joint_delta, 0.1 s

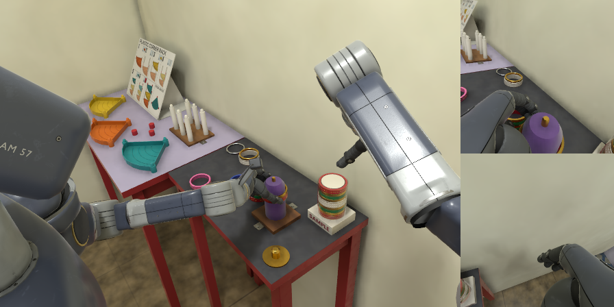R joints 16 105 -71 75 70 -105 111, 573 -54 319, 11 36 -93, 63 -75 -21, 96, tips 15 -12 123, 21 106 124, 4 106 125, -13 107 122, -28 104 102. L joints 56 50 -89 104 -4 -74 125, 593 231 100, 67 -29 -68, -46 -88 -8, 67, tips 15 -4 124, 24 -85 125, 6 -87 126, -10 -41 64, -22 -39 58. Torso joints 582. Base. Camera 80 -298 718, 49 67 -55, 75 -65 -12

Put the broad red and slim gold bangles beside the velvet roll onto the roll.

L518473458469458541530497t500498500i500501500m500501500r500500499l500500500 B500500500
